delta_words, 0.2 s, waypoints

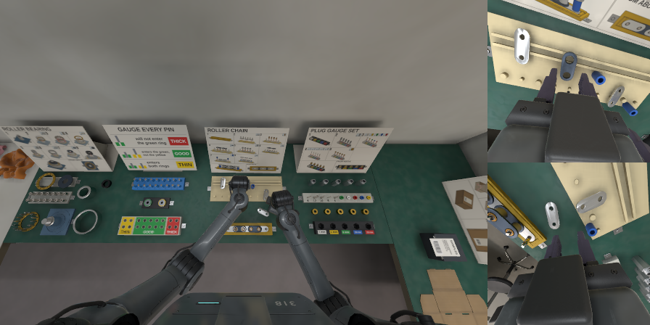R 148 858 96, -1 100 0, 37 1 93, 34. L -19 884 206, -1 98 18, 100 0 6, 45. Base. Head 0 69. Camera 950, 0 93 36, 100 0 0

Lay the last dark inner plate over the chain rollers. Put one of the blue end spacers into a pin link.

R right 33 down 12 away 41 cw 8 L left 1 tipaway 0 B500500500 E501500
